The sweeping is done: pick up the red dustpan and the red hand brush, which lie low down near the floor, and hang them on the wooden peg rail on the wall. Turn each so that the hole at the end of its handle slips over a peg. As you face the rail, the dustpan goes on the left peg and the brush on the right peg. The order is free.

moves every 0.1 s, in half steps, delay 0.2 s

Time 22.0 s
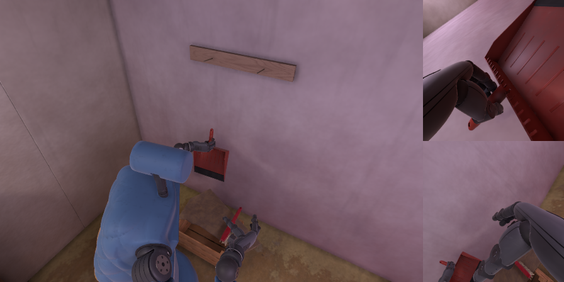C539 R525710392478517596595527517096t517487622i529606623m506607625r482607621e489745285 L495758571552514584415505552015t517470623i525438624m506439624r486440621e386765503

L503394522511498494500e524486547
L503394520511500494500e519478550
L499394515511500496500e523478549
L498394511509498497500e523476549
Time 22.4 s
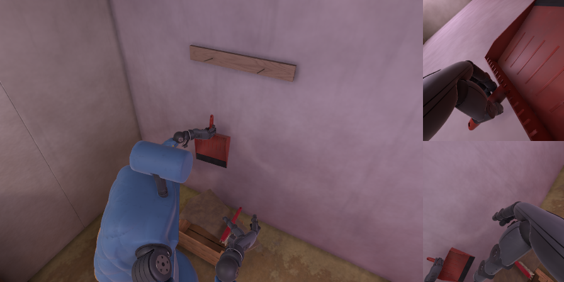C539 R525710392478517596595526517096t517487622i529606623m506607625r482607621e489744285 L496735577552505585415505552015t517470623i525438624m506439624r486440621e390763512

L496390506509498497500e521470550
L492390503509498497500t503462483i498521492r501508496e523466549
L488390496509498497500e524462547
L486392490508498499500e522460545
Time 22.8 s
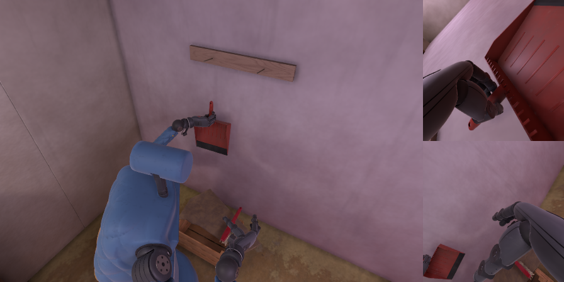C539 R525710392478517596595527517096t517487622i529606623m506607625r482607621e489745285 L496712579552497586414503552015t517470623i525438624m506439624r486440621e395757523

L482394483508500499500t503462482r500506497e519456542
L478396478508500499500e520454540
L473398471511498501500e521454537
L471400465511498501500e525452536
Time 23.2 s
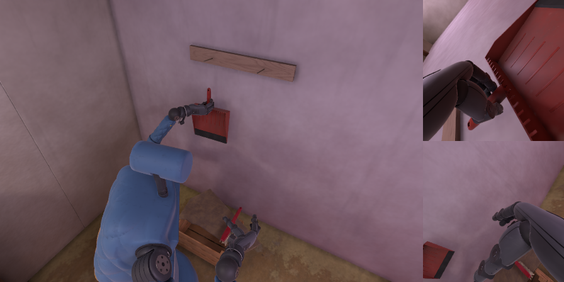C539 R525710392478517596595527517096t517487622i529606623m506607625r482607621e489745285 L493689577551492586414500551015t517470623i525438625m506438624r486439621e399748532

L471404464509500501500e527450535
L470408462508500499500e528450533
L473420465508500499500
L475434470506498500500
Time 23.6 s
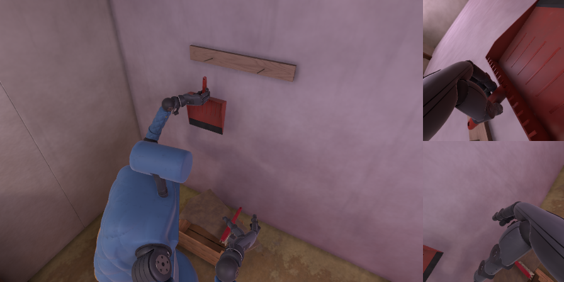C539 R525710392478517596595527517096t517487622i529606623m506607625r482607621e489744285 L487668569551486585414496551015t517470623i525438625m506438624r486439621e404737540

L480452479506498500500
L488468485
L493482492
hold
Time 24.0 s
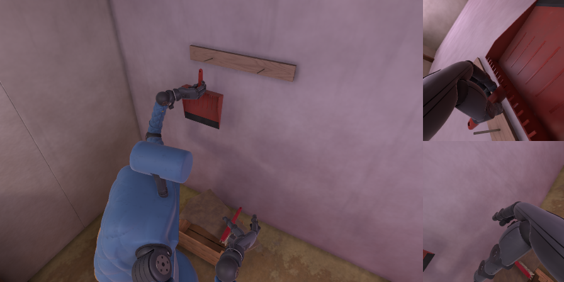C539 R525710392478517596595527517096t517487622i529606623m506607625r482607621e489745285 L482656564550483585414493550015t517470623i525438625m506438624r486439621e410728545

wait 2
L499496498502500499500
L499492498
L500478500499500498500
L502462506497500499500
